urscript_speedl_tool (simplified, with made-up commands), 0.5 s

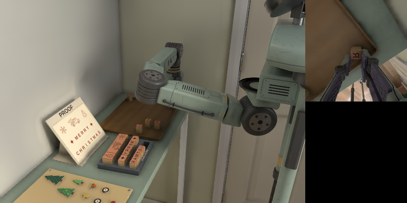R 95 588 1270, 0 100 0, 86 0 51, 21. Base. Camera 633, 0 42 91, 100 0 0

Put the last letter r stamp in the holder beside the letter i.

speedl(in_tool([-0.016, -0.018, -0.092, -0.01, 0.00, -0.16]), a=5)
rq_move(255)
set_base([0.000, 0.000, 0.000])
